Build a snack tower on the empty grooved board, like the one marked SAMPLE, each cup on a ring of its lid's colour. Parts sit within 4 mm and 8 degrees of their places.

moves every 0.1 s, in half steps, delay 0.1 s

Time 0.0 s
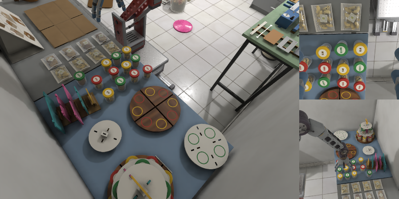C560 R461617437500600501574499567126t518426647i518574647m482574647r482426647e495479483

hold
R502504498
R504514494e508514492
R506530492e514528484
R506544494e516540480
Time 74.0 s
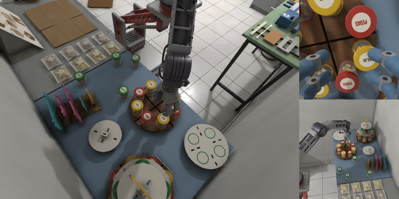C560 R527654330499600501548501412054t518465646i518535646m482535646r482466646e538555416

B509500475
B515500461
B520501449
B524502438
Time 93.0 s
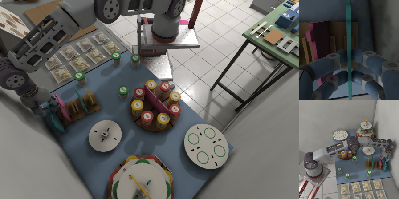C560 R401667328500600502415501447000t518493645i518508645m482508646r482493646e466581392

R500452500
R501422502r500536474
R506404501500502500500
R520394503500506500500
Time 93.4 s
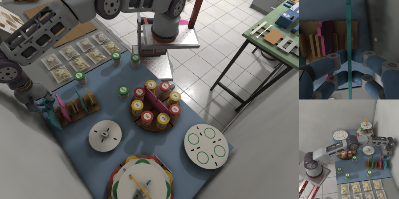C560 R401655328500600502415501447000t518494645i518508645m482508646r482494646e467577393

R535400504500512500500
R559414509500520500500
R580434511500528500500
R598458512500532500500
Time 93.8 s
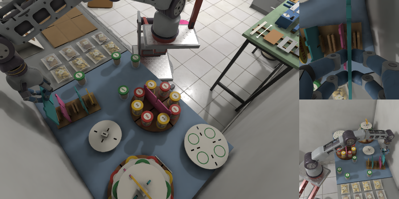C560 R410636329500600501410500457000t518494645i518508645m482508646r482494646e473563396

R604480513500536500500
R608494515502538499500
R609498514500538497500
R609502514499536498500
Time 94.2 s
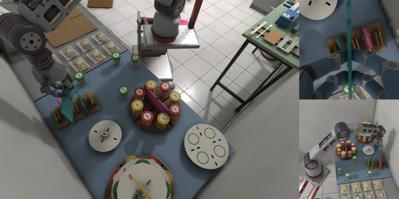C560 R431632332500600502402500481000t518494645i518508645m482508646r482494646e487544402

R609502514500536500500
R611502516502538499500
R609502514500538497500
R609500514499538498500
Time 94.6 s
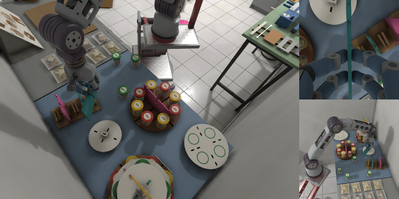C560 R454633335500600501400500508000t518494645i518508645m482508646r482494646e500533407

R609500514500538500500
R611500516500538500500
R609502514500538497500
R609502514500536497500
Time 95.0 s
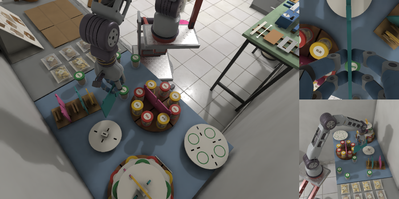C560 R477633338500600501406499534000t518494645i518508645m482508646r482494646e512526412

R609502514502536499500
R609502514500538500500
R609504514499538498500
R608506515500538497500
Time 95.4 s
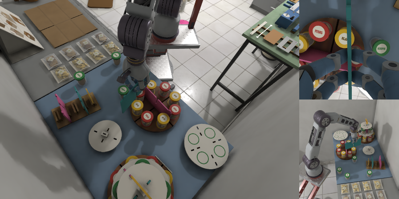C560 R499633341500600501419499558000t518494645i518508645m482508646r482494645e522521417

R602508514500536497500
R583516511500528500500
R560522508500520500500
R532518504m500463474r500536476
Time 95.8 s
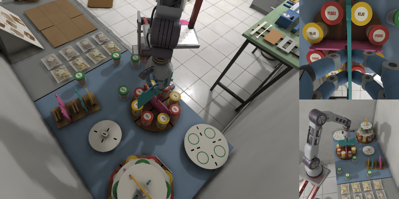C560 R519636343500600500434499575000t518494645i518508645m482508646r482494645e530518420

R511506502500504497500
hold
hold
R498512497
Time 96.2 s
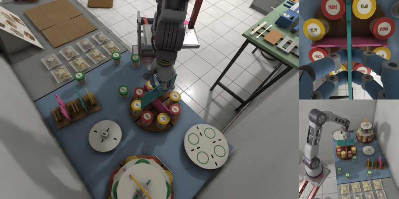C560 R521637344501600501436500577000t518494645i518508645m482508646r482494646e531519420

R498528497502500499500
R498542497
R499548498
R500552500
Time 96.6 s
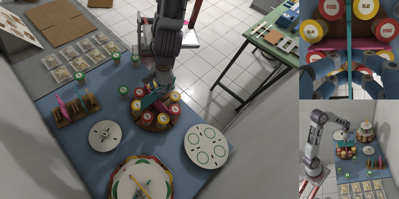C560 R521642343501600501436500577000t518494645i518508645m482508646r482494646e531520416

R500552500
R500554500
R500552500
R500546500
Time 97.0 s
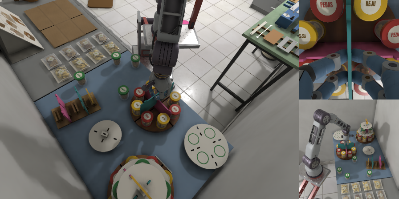C560 R521655343501600502436500577000t518494645i518508645m482508646r482494646e530524409

R500536500
R500522500
hold
hold
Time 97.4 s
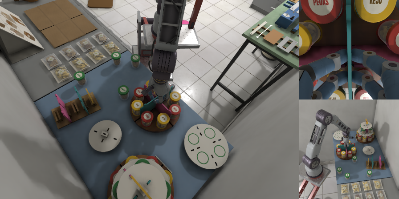C560 R521661343501600501436500577000t518494645i518508645m482508646r482494646e529527405

hold
R500502500
R500506500
R500508500
R500508500
R500510500
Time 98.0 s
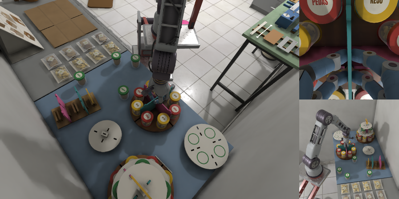C560 R521662343501600501436500577000t518494645i518508645m482508646r482494646e529527404

R500510500
R500508500
R499508498
R499508498
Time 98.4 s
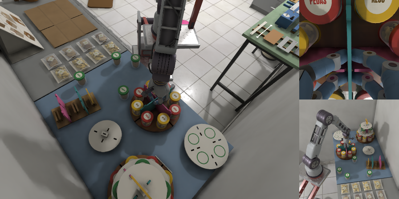C560 R521664343501600501436500577000t518494645i518508645m482508646r482494646e529528403

R500504500
R500500500
hold
hold
hold
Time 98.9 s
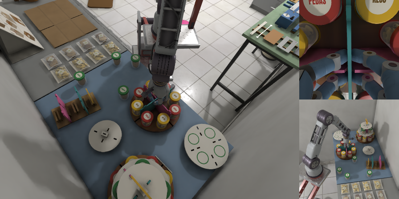C560 R521665343501600501436500577000t518493645i518508645m482508646r482493646e529529402

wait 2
Rt500520488i500470482m500469480r500530482
Rt500508496i500488494m500487494r500512494
Rt500499500i500500501m500500501r500501500
Ri500501500m500501500r500499500
hold
Rt500500499i500500499m500500499r500500499
Rt500498499i500502499m500502499r500498499
Rt500496500i500504500m500504500r500497500
Rm500504500r500497500
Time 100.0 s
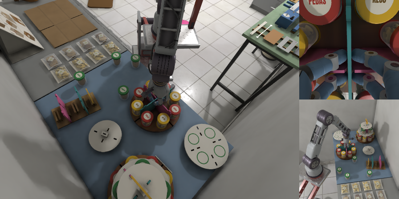C560 R521665343501600501436500577004t518491645i518511645m482511646r482491646e529529402

Rm500502500r500496500
R500498500t500498501i500501501
R500482500t500498501m500501501r500497501
R501464502t500498501
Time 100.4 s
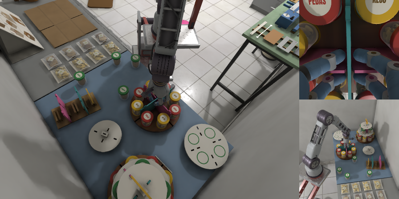C560 R521665343501600501436500577011t518487646i518514646m482514646r482487646e529529402

R501450502
R500446500
R500462500
hold
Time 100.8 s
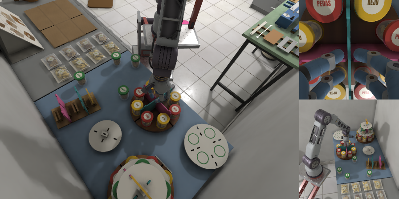C560 R521656343501600501436500577013t518486647i518514646m482515647r482485647e529525408

R500500500
hold
hold
B500500508
B499499522
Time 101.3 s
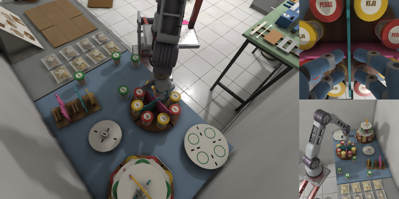C560 R521654343501600501436500577013t518486647i518514646m482515647r482485647e530524409

B498498540
B497498554
B496498565
B496498570
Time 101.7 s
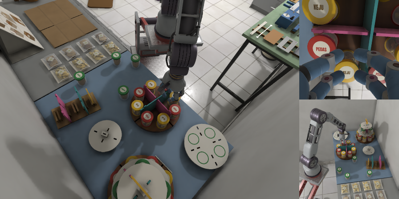C560 R539654344501600501429500570013t518486647i518514646m482515647r482485647e541524410

B496498571
B497498567
B497499558
B497499545
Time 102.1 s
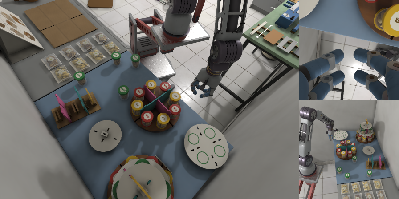C560 R576654351501600502416500555013t518486647i518514646m482515647r482485647e565524416

Ri500501500 B498499529
hold
hold
hold
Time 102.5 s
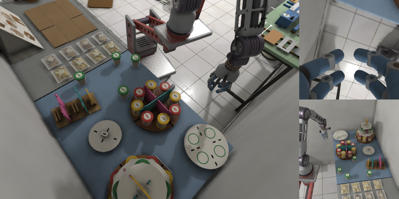C560 R593654357500600502411500547014t518486647i518515646m482515647r482485647e575524421

hold
R500500498500496500500
R504506493497476505500t500497500i500503500m500503500r500497500
R507510486494454510500
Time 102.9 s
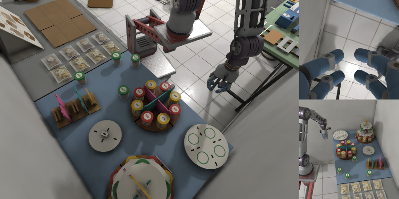C560 R592654356501600502411500546014t518486647i518515646m482515647r482485647e575524421

R510514481493442512500t500497500i500502500
R507514480493440514500
R509514479493440514500
R510512481496442516500
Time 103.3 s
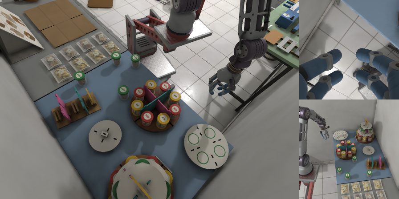C560 R593656353493600496401494511020t518482647i518518646m482518647r482482647e578526419

R508512482496442517500
R508514482498442517500
R508514482500442518500
R510514481500442518500
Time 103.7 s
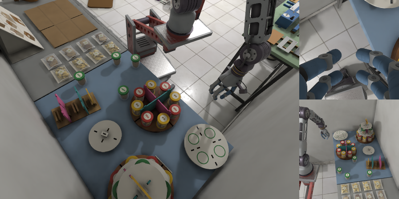C560 R595659348485598490406482470020t518482647i518518646m482518647r482482647e582528417

R510514481501442520500
R507512480503442522500
R509514479504442524500
R508514482506444523500
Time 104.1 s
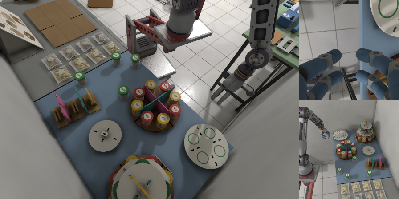C560 R596661345478596484426473438020t518482647i518518646m482518647r482482647e586531414

R508514482506444523500
R508514482508444525500
R508512482508446525500
R510514481511446526500
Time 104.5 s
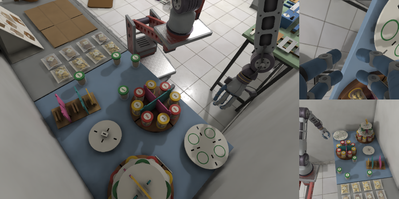C560 R598664340469592477468467411020t518482647i518518646m482518647r482482647e591535411

R509514479511446528500
R507514480511448528500
R508514482514448530500
R510514481514450530500
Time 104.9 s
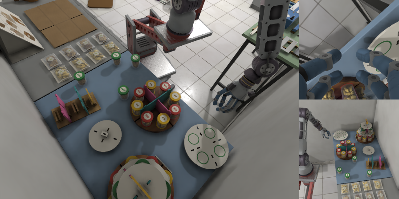C560 R599667336462588471510472404020t518482647i518518646m482518647r482482647e595539408

R509514479516450531500
R507514480516450533500
R508514482518452533500
R508514482518452533500
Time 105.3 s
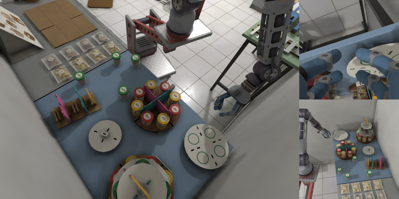C560 R600670332455583466544487411020t518482647i518518646m482518647r482482647e600544405

R507514480519454534500
R508516482519454536500
R510514481521456536500
R508514482523456535500
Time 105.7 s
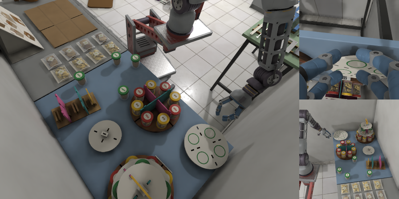C560 R602673327448575460573516434020t518482647i518518646m482518647r482482647e605550402

R507514480524458537500
R507514480524458537500
R510514481524460539500
R508514482526460539500
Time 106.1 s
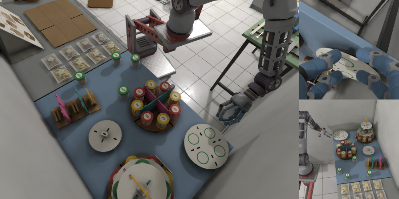C560 R603675323442568456581546464020t518482647i518518646m482518647r482482647e609556399

R508516482526462539500
R507514480527464541500
R509516479529464540500
R507516480529466542500
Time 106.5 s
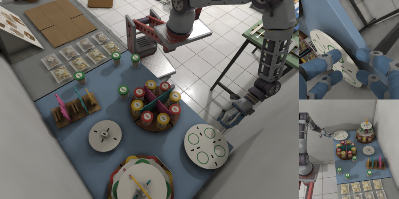C560 R605678319436560451570571496020t518482647i518518647m482518647r482482647e613564396

R507514480529466542500
R508514482529470540500
R503508489519482526500
hold
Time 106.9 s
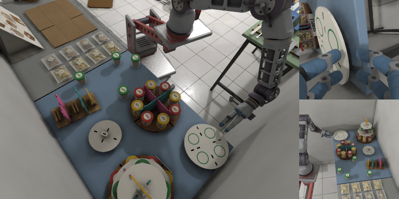C560 R606681315432551448544586527020t518482647i518518646m482518647r482482647e617572394

R500498500500498500500
hold
R500500500
R498502499
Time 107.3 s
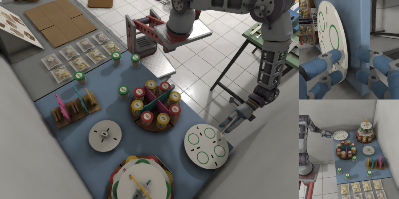C560 R607681314432550447539587531020t518482647i518518646m482518647r482482647e617573394

R492508492
R486514485499500502500
R479512481
R477504481
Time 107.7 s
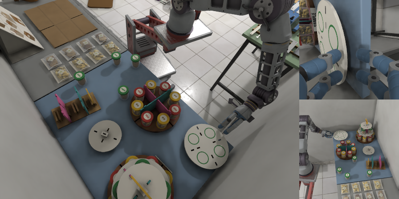C560 R605683312431550447539587531020t518482647i518518646m482518647r482482647e617575392

R475500482
R479500482
R487500489
hold
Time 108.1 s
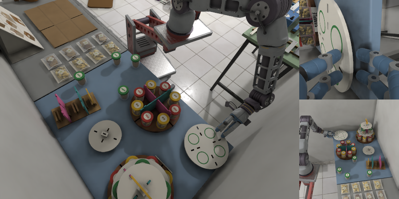C560 R600683309431549447538587531020t518482647i518518647m482518647r482482647e614576390

hold
hold
Rt500504500i500497500m500496500r500504500
Rt500505500i500495500m500494500r500506500
Rt500505500
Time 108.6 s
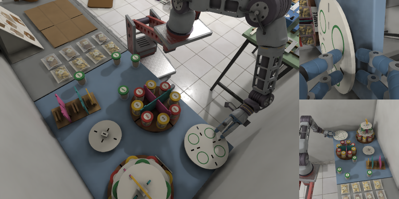C560 R600683308431549446538587531017t518484647i518517647m482516647r482484647e613576390

Rt500505500i500495500m500494500r500506500
Rt500505500i500495500m500494500r500506500
Rt500505500i500495500m500494500r500506500
Rt500502499i500498499m500496498r500503498
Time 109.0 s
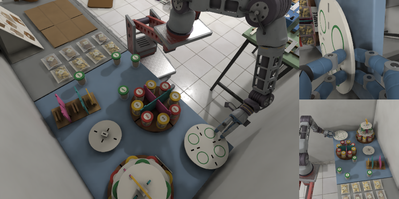C560 R600683308431549446538587531006t518490647i518512647m482511648r482489648e613576390

Rt500505497i500492496m500491495r500508496
Rt500508496i500487494m500486493r500513494
Rt500509496i500487494m500485493r500514494
R497500503500494500500
R488500511500484500500
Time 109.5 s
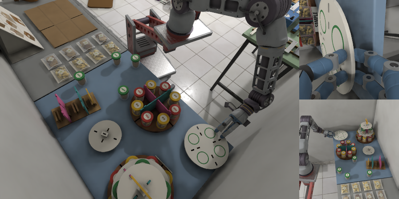C560 R600683308431549446538587531004t518491646i518511646m482510647r482491647e613576390

R482498519500474500500
R478500520500470500500
R478500520500470500500
R480500517500470500500
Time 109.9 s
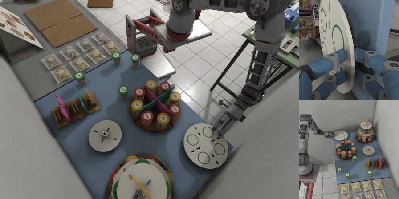C560 R597683311440548436532587536004t518491646i518511646m482510647r482491647e611570391

R485500514501478498500
hold
hold
R500500500500498500500
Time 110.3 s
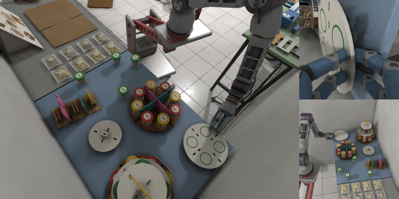C560 R594683313451549428527587541004t518491646i518511646m482510647r482491647e607565392

R500500500
hold
hold
Rt500504498i500494497m500493497r500507497
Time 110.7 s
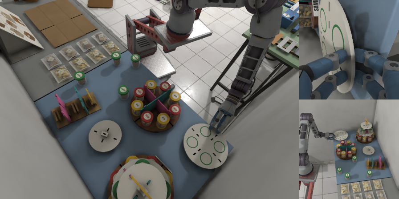C560 R594683313451549428527587541004t518491646i518511646m482511647r482491647e607565392

Rt500501500i500499500m500499500r500501500
Rt500499500i500501500m500501500r500499500
Rt500499500
Rt500499500i500500499m500500499r500499500
Rt500498500i500500499m500500499r500499500
Rt500494500i500504500m500505499r500494500
Rt500492500i500507500m500507499r500493499
Rt500495500m500505500r500494500
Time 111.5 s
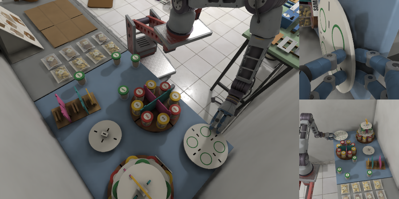C560 R594683313451549428527587541010t518487646i518514646m482513647r482488647e607565392

Ri500503500
R505500495500508500500
R512500489500520500500i500503501
R520502483500530500500
